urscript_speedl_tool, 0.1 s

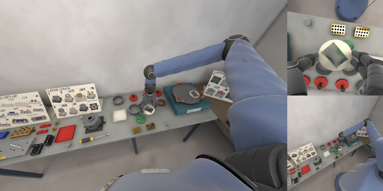R 43 681 496, 0 100 1, -95 0 -31, 98, tips 0 -61 177, 15 59 178, -15 59 178. Base. Head -12 46. Camera 850, 0 72 69, 100 0 0

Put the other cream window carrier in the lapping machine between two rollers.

speedl(in_tool([-0.057, -0.232, -0.036, -0.02, -0.04, 0.52]), a=5)
rq_move(115)
set_thumb([0.000, 0.000, 0.000])
set_index([0.000, 0.000, 0.000])
set_middle([0.000, 0.000, 0.000])
set_base([0.000, 0.000, 0.00])
set_head([0.00, 0.00])
